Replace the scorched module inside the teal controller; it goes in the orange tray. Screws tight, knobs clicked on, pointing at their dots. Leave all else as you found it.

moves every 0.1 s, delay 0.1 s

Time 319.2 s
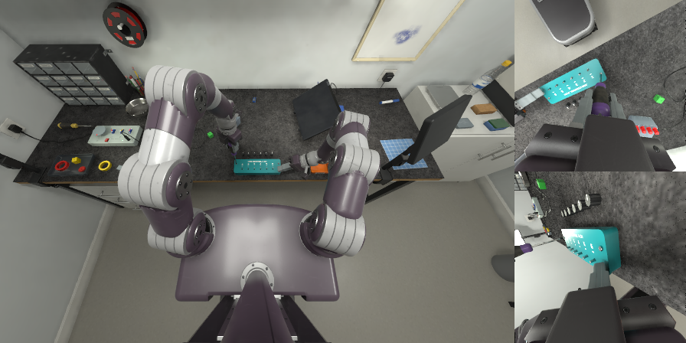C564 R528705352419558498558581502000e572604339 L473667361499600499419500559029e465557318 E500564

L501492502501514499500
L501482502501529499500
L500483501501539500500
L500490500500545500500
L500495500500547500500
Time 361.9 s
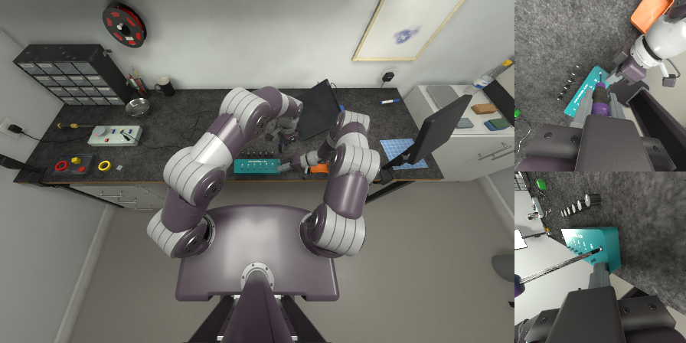C564 R528705352419558498558581501000e572604338 L531667362501600500522500403029e495570317 E500564

L500499499500555501500
L500500499501555500500
L500500500501555500500
L499499500500555500500
L499500499500551500500
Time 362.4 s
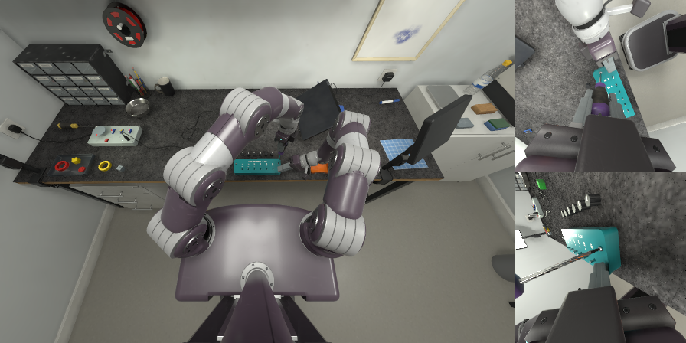C564 R528705352419558498558581502000e572604338 L531666361500600500425500433029e495569317 E500564

L500503500500532500500
L500506500500507500500
L499505500500477500500
L499504500500454500500
L499504501500445500500
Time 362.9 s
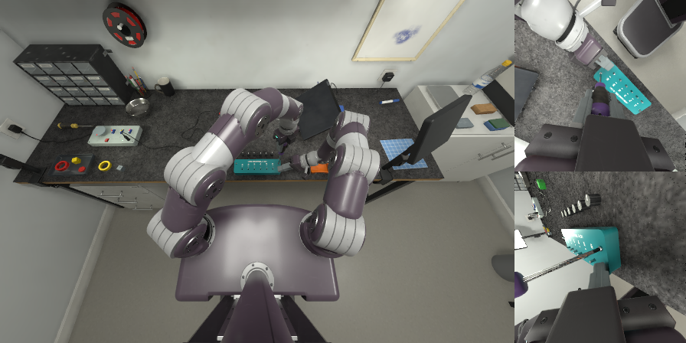C564 R528705352419558498558581502000e572604339 L531667361500600500431500428029e495570318 E500564

L499504501500444500500
L499504501499443500500
L499504501499443500500
L498504500500443500500
L498504500500443500500
